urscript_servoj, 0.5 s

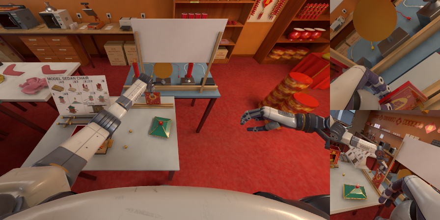R joints -30 53 42 117 116 -72 -42, 370 -351 1118, 11 47 -88, 64 64 42, 23, tips 14 28 125, 24 66 126, 6 66 125, -10 40 66, -21 39 59. L joints 55 6 -43 48 19 -60 31, 756 99 943, 0 0 -100, -100 0 0, 3, tips 15 -35 124, 23 -53 125, 6 -52 126, -9 -40 60, -21 -39 54. Torso joints 820. Base. Head 0 51. Camera 126 0 1526, 63 0 -78, 0 -100 0
servoj([-0.5154, 0.9284, 0.7283, 2.0486, 2.0299, -1.2537, -0.7322]) # right
rq_move(193) # right
set_thumb([0.014, 0.028, 0.125]) # right
set_index([0.024, 0.066, 0.126]) # right
set_middle([0.006, 0.066, 0.125]) # right
set_ring([-0.010, 0.040, 0.066]) # right
set_little([-0.021, 0.039, 0.059]) # right
servoj([0.9684, 0.0978, -0.7513, 0.8400, 0.3326, -1.0412, 0.5386]) # left
rq_move(248) # left
set_thumb([0.015, -0.035, 0.124]) # left
set_index([0.023, -0.053, 0.125]) # left
set_middle([0.006, -0.052, 0.126]) # left
set_ring([-0.009, -0.040, 0.060]) # left
set_little([-0.021, -0.039, 0.054]) # left
set_torso([0.820])
set_base([0.000, 0.000, 0.0000])
set_head([0.0014, 0.8947])

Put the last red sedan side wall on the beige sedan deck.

servoj([-0.5161, 0.9280, 0.7291, 2.0508, 2.0291, -1.2532, -0.7310]) # right
rq_move(191) # right
set_thumb([0.014, 0.027, 0.125]) # right
set_little([-0.021, 0.040, 0.059]) # right
servoj([0.9504, 0.2295, -0.7176, 1.1760, 0.3830, -1.2852, 0.5557]) # left
rq_move(254) # left
set_thumb([0.015, -0.042, 0.122]) # left
set_index([0.023, -0.051, 0.124]) # left
set_middle([0.006, -0.049, 0.124]) # left
set_ring([-0.010, -0.042, 0.058]) # left
set_little([-0.021, -0.040, 0.053]) # left
set_base([0.000, 0.000, 0.0002])
